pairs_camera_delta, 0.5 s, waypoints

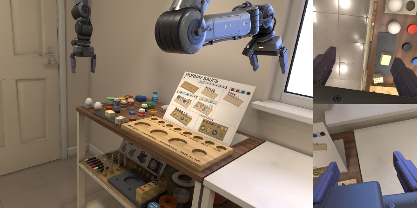R 417 -134 890, 43 70 57, 67 18 -72, 94. L -376 -173 1245, -9 96 27, 77 -11 63, 94. Base. Camera 453, 9 -96 -27

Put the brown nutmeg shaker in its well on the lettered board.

R: position x=+0 y=+0 z=+0 rotation rx=-0.1 ry=+0.0 rz=+0.0 | L: position x=+0 y=+0 z=+0 rotation rx=+0.5 ry=+0.1 rz=-0.8 | base forward=+1 left=+21 turn_left=-13.8
